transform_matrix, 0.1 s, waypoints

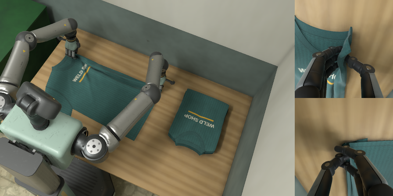R 683 -303 31, 0 -1 -100, -100 0 0, 0, tips 0 7 141, 23 -13 139, 0 20 152, -23 -12 140. L 666 278 30, -6 0 -100, 100 -1 -6, 4, tips 0 8 142, 23 -10 146, 0 -13 146, -23 -10 145. Base. Camera -246 -539 1671, 45 14 -88, 41 -91 6
right matrix: 0.002 -1.000 -0.001 0.683 -1.000 -0.002 -0.012 -0.303 0.012 0.001 -1.000 0.031; gripper: 0.000; thumb: 0.000 0.007 0.141; index: 0.023 -0.013 0.139; middle: 0.000 0.020 0.152; ring: -0.023 -0.012 0.140
left matrix: 0.006 0.998 -0.065 0.666 1.000 -0.007 -0.005 0.278 -0.005 -0.065 -0.998 0.030; gripper: 0.004; thumb: 0.000 0.008 0.142; index: 0.023 -0.010 0.146; middle: 0.000 -0.013 0.146; ring: -0.023 -0.010 0.145
base: 0.000 0.000 0.000

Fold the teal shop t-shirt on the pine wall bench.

right matrix: -0.003 -1.000 -0.005 0.685 -1.000 0.003 -0.006 -0.304 0.006 0.005 -1.000 0.031; thumb: 0.000 0.015 0.133; index: 0.023 -0.006 0.142; middle: 0.000 -0.007 0.141; ring: -0.023 -0.005 0.142
left matrix: 0.006 0.998 -0.065 0.666 1.000 -0.006 -0.004 0.277 -0.004 -0.065 -0.998 0.031; gripper: 0.000; thumb: 0.000 0.006 0.141; index: 0.023 -0.009 0.145; middle: 0.000 -0.010 0.145; ring: -0.023 -0.009 0.145
